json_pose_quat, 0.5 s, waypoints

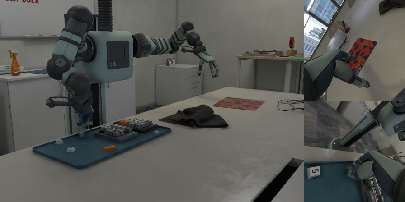R 364 -419 17, 0 1 -100, -67 74 0, 5, tips 12 26 105, 13 50 106, 6 37 59, -9 34 53. L 376 378 128, 1 0 -100, -100 8 -1, 77, tips 12 6 104, 17 -82 106, 4 -85 105, -11 -85 102. Base. Camera 1171 -1070 334, -61 77 -20, 78 62 -1
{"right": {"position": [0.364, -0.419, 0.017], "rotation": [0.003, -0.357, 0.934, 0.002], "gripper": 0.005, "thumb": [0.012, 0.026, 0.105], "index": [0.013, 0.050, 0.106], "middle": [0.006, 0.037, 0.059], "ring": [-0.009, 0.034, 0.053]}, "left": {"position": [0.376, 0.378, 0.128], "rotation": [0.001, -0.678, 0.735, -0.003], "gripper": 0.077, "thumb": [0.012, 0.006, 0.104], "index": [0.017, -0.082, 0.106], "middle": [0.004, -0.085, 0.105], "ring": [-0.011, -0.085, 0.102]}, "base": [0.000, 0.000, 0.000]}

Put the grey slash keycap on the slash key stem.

{"right": {"position": [0.366, -0.418, 0.030], "rotation": [0.002, -0.357, 0.934, 0.006], "gripper": 0.000, "thumb": [0.014, 0.035, 0.103], "index": [0.014, 0.044, 0.104], "middle": [0.006, 0.037, 0.056], "ring": [-0.009, 0.035, 0.050]}, "left": {"position": [0.377, 0.378, 0.128], "rotation": [0.003, -0.675, 0.738, -0.004], "index": [0.018, -0.085, 0.105], "ring": [-0.011, -0.084, 0.102]}, "base": [0.000, -0.001, 0.000]}
